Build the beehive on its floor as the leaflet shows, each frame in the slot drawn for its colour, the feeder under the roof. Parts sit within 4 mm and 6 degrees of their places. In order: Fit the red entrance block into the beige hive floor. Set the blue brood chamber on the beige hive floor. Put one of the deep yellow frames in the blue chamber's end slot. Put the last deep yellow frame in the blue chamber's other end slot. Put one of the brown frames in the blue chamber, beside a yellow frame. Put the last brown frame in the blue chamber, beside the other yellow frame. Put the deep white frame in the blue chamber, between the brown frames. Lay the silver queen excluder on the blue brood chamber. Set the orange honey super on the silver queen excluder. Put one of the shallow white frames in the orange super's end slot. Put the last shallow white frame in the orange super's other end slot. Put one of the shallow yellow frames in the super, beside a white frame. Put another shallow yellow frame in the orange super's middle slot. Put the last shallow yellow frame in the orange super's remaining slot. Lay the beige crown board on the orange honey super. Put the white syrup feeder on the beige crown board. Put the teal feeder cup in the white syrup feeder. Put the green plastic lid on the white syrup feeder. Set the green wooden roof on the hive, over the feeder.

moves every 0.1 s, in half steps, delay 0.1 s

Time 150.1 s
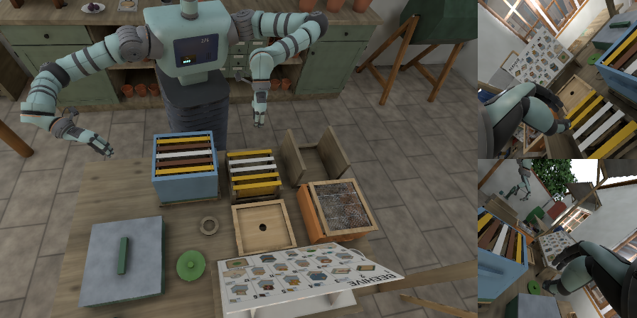C556 R404659359544588481580452464030t512517605i518560605m504560606e340649440 L530658403500600500485500599024t513479604i518442605m504442605e581604477

R487482448499518501500 L557488519
R491492463499514501500 L540496514
R494496480 L523498508
hold
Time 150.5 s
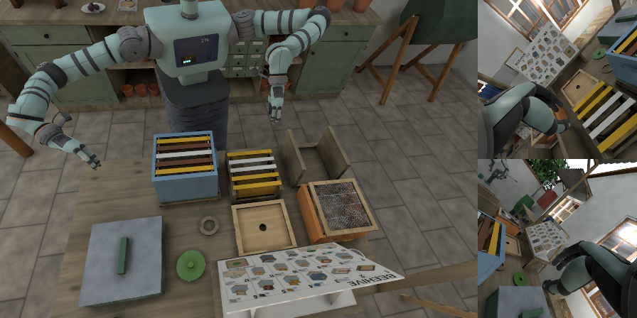C556 R400655346541588475575452454030t512517605i518560605m504560606e342645433 L543656407500600500485500599024t513479604i518442605m504442605e586604489

hold
hold
hold
hold
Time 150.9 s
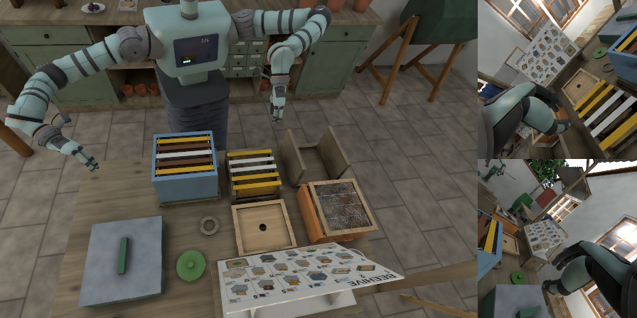C556 R400655346541588475574452454030t512517605i518560605m504560606e342645433 L543655407500600501485499599024t513479604i518442605m504442605e586604489

R503496506 L503498503
hold
hold
hold
B501502500
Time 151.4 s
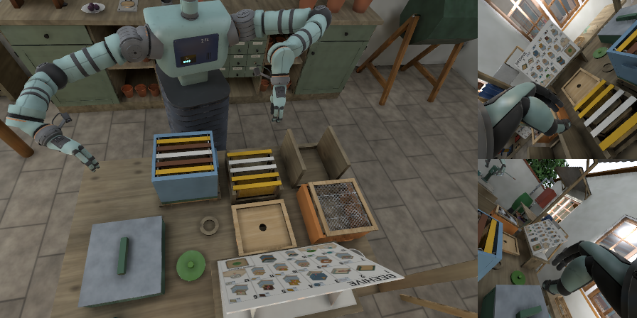C556 R400655346541588475574452454030t512517605i518560605m504560606e342645433 L544656407500600501485499599024t513479604i518442605m504442605e586605489

B505508500
B510517499
R510494501 B515526499
B520534499
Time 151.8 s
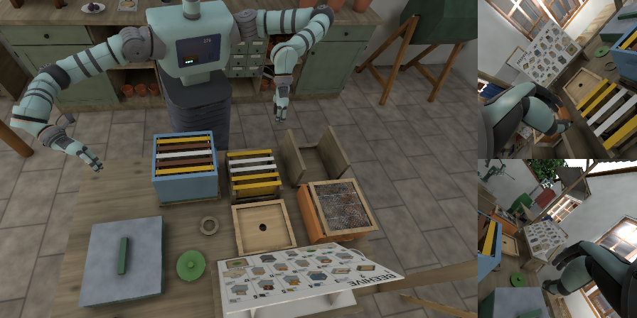C556 R407655345541587475574452453030t512517605i518560605m504560606e350645432 L550655406501600501485500599024t513479604i518442605m504442605e594605488

B524541499
B527547499
B530552499
B532555498
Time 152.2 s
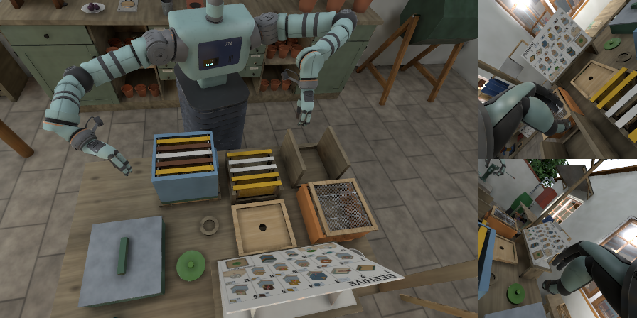C556 R428655343541588474574452453030t512517605i518560605m504560606e367645430 L571656403500600501485499599024t513479604i518442605m504442605e611605486

B533557498
B534557498
B533556498
B531554499
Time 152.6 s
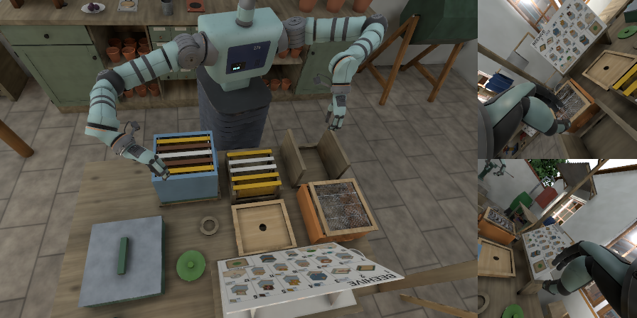C556 R459655339540588474574452453030t512517605i518560605m504560606e402645427 L603656399500600501486499599024t513479604i518442605m504442605e646605480

B529550499
B526544499
B522537499
B517530499
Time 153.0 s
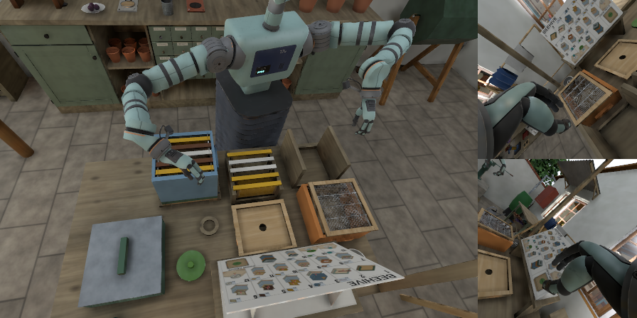C556 R482655337540588474574452452030t512517605i518560605m504560606e424645425 L626656396500600501486499599024t513479604i518442605m504442605e669604477

B513522499
B508513499
hold
hold
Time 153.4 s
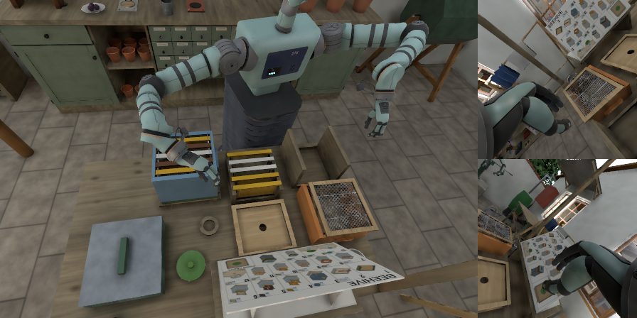C556 R489655336540588474574452452030t512517605i518560605m504560606e431645424 L633656394500600501487499599024t513479604i518442605m504442605e676604476

R516502504501506501500i500501500m500501500 L501508487t500502500i499499500m500499500 B500500500
R547508507503512506500t500494500i500507500m500507500 L515526467500498500500t500508500i499493500m500493500
R576520508506518508500t500488500i500512500m500512500 L529548453t500513500i500487500m500488500
R592530509507522510500t500488500i500512500m500512500 L535564447499498501500t500514500i500486500m500486500
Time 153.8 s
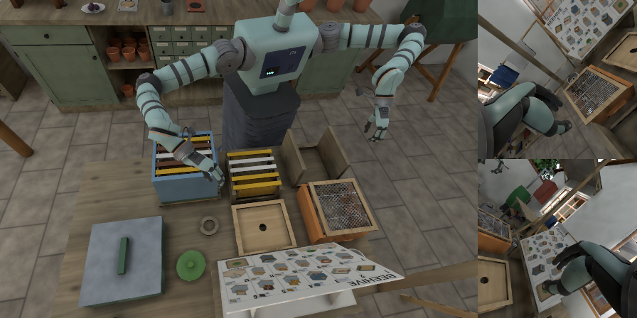C556 R494657336536589473572455447036t512515605i518564605m504564606e431642424 L634660389500600501486499599032t513483604i517438605m504438605e676607473

R595536512507522510500 L533570446497496500500
R591540516509522508500e525468454 L529572444e496526479
R589542514510522507500e536532446 L528574443499498499500e484550456
R592542512507524507500e550574437 L526576442499496499500
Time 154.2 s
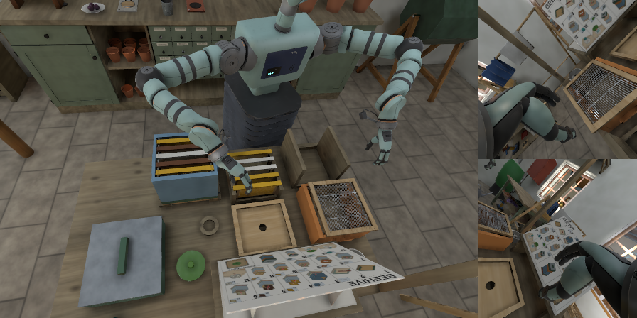C556 R517668339523594475563466430056t512505605i518574605m504574606e436634414 L642678375500600501484499599055t513494604i518427605m504426605e673618462

R595542509507524507500 L528578443
R598542509510524507500 L532578444
R598542512510524507500 L530576446496498499500
R596542513509524506500 L528572452496496499500
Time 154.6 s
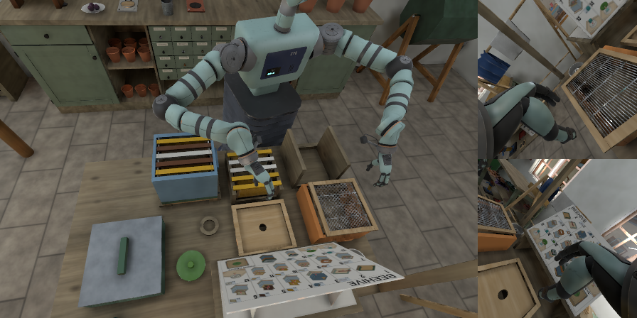C556 R537679340514597479551475418056t512505605i518574605m504574606e452651400 L648696362499600501482499598056t513495604i518426605m504426605e667631453

R595540512509524506500 L522564460
R593542510510524507500 L518556467499498499500
R592544512511524506500 L511544480
R592544512510524504500 L506532491
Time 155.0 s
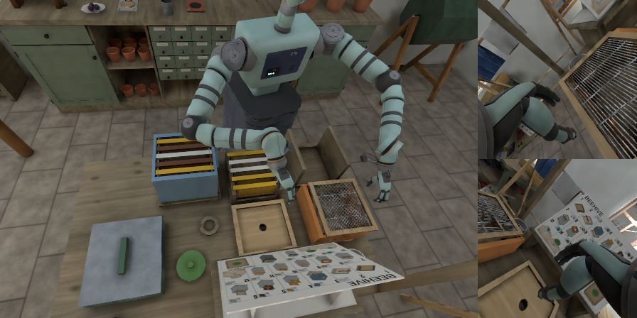C556 R555688342507599484537483409056t512505605i518574605m504574606e470660393 L652708355500600501481499598056t513495604i518426605m504426605e662639448

R592544512510522504500 L501516499
R592546512511522503500
R588546510511522503500 L500496503
R584546509511522503500
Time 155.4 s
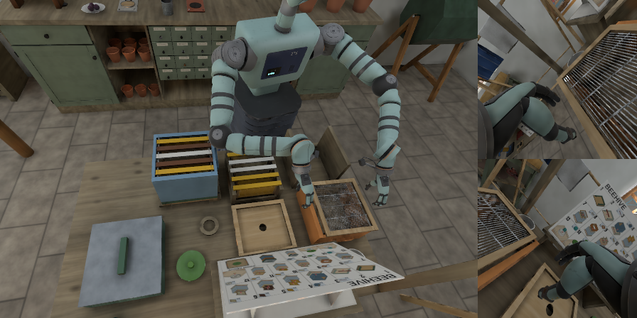C556 R576698344502600493521492403056t512505605i518574605m504574606e495668390 L653711354500600500481500598056t513495604i518426605m504426605e659643446

R571544508510518501500
R555540506506514500500
R534534505504510499500 L497496503
R516528504
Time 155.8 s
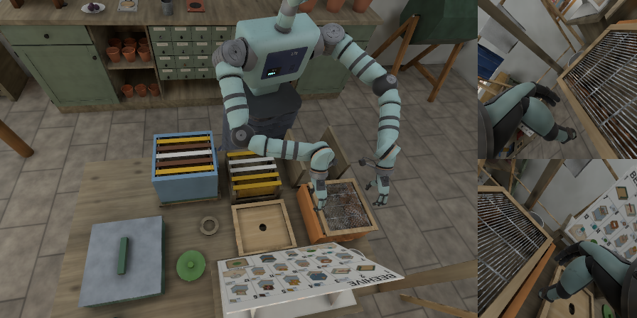C556 R591709346500600499508499400056t512505605i518574605m504574606e517669394 L653711354500600500481500598056t513495604i518426605m504426605e660643446

R504518501501502499500
hold
hold
hold
hold
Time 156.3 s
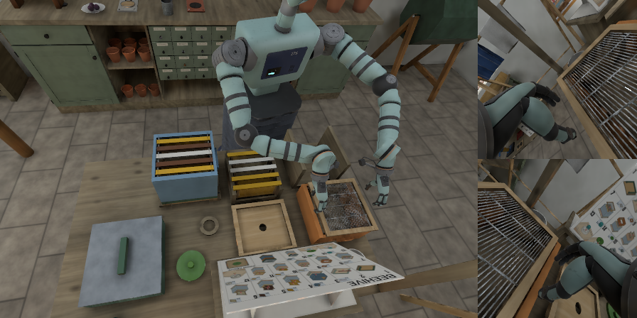C556 R592712346500600500507500400056t512505605i518574605m504574606e519670395 L653711354500600500481500598056t513495604i518426605m504426605e659643446

hold
R494498500 L494496503
hold
R496496501
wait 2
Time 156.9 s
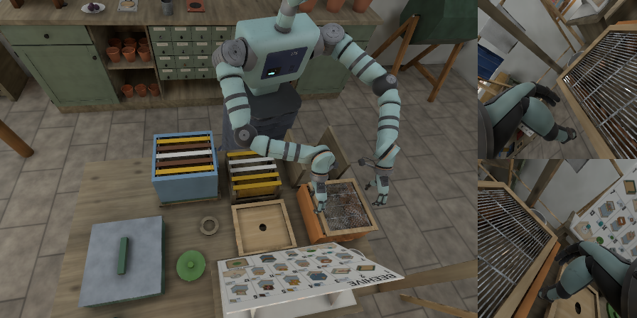C556 R591712346500600500507500400056t512505605i518574605m504574606e518670395 L652711354500600500481500598056t513495604i518426605m504426605e659643446

R503514503 L501514501
R506530503 L503530503
R503530503e510500504 L500532503
R499522501e507498501 L499526501
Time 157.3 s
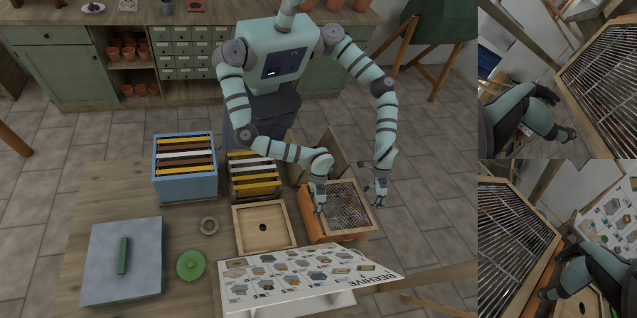C556 R592717346500600500507500400056t512505605i518574605m504574606e519671396 L653717354500600500481500598056t513495604i518426605m504426605e658646446

R497510503e504498501 L500512503
R497502503 L496500504
R503496503 L492496503
R509496503 L487496502
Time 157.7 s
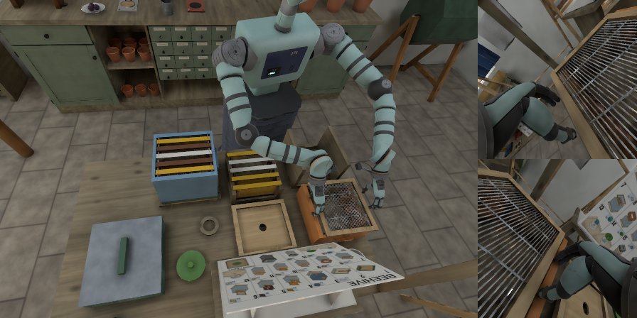C556 R592719346500600500507500400056t512505605i518574605m504574606e519671396 L653719354500600500481500598056t513495604i518426605m504426605e657647445

R511496503 L486496500
R511496503 L487496502
R507496504t501500500 L490496502
Rt503500500
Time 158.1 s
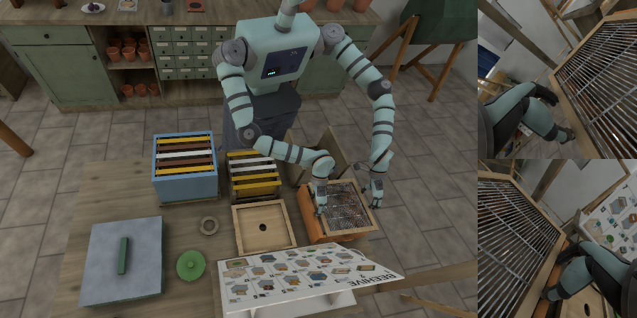C556 R594719346500600500507500400056t510505604i516574605m504574606e522670396 L651719354500600500480500598056t510494604i516426605m504426605e656647445

Lt503501501i502500500
Rt504500500 Lt504501501
R503494503t505500500i503499500 L490494502
R504480504 L490482502t505501500i503500500
R507464507 L492464503e507478499
R513444515499502499500t506499500 L497444509t506501500e518464507
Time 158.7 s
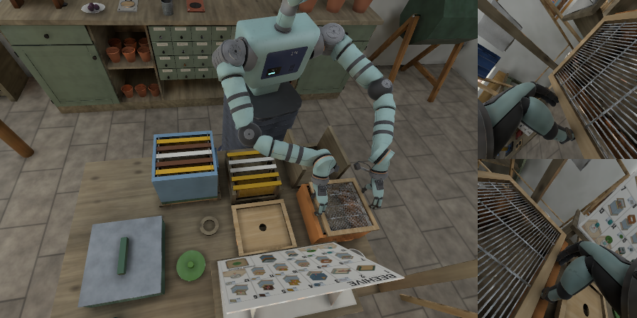C556 R594717346500600500506500400056t510505604i516574605m504574606e522670396 L651717354500600500480500598056t510495605i516426605m504426605e657647445

R519430527499504499500i503499500 L504430516499506501500i504500500
R527416535501504499500t507499500i504500500 L512416520499508501500
R532408539501504499500 L517408525t507501500
R534406542500504500500t508500501e545470502 L519406527501506501500i504500500
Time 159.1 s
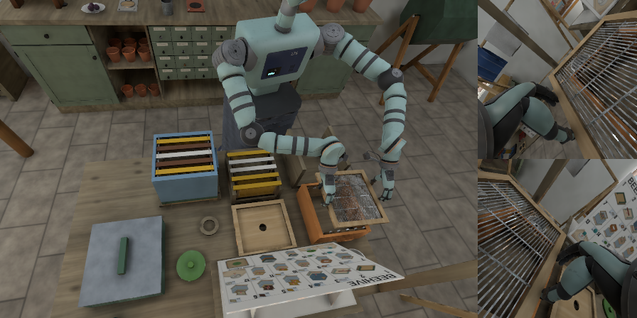C556 R599699352500600500503500400056t511505604i517574605m504574606e526667396 L656699358501600500483501598056t511495604i517426605m504426605e666635451

R534408542500504500500e550466504 L517408525501508501500
R532418539500504500500e548470508 L516416524500508503500t507501500
R529430536500504500500t508500500e542468505 L512428522499508501500t508501500
R526444531501504499500e533462498 L507444518
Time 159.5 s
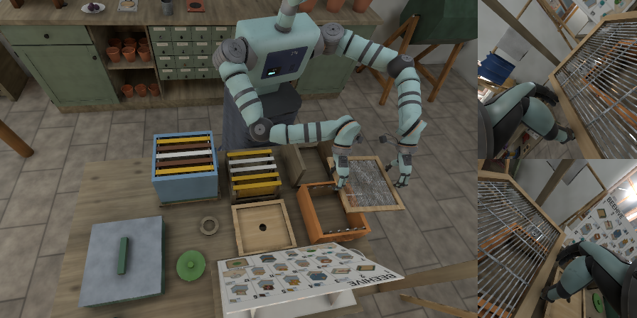C556 R604684359500600499499499400056t511505605i517574605m504574606e532663397 L662684362501600500487500599056t511495604i517426605m504426605e670627457

R522460527t506499500i502499501e524464495 L503462514501506501500i504501501
R513478518500502500500t503504500i501496500m500498499e516476498 L494478506
Rt502507500i500494500m500497499 Lt508501500
Rt503506500i501495500 L486494500t508501500i504501500
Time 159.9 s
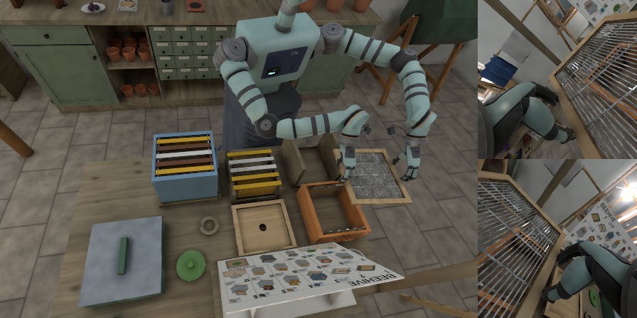C556 R607678362500600499496499400055t509506604i516573605m504573605e537657396 L665678365501600500489500599056t512495604i517426606m504426605e673623461

Ri502497500m500499500 Lt508501500
R503494506t505502500i503498500m500501500 Li504500500
Rt505501500i503498500 B500500496
Rt505500500i503498500 B499501489
B499502482
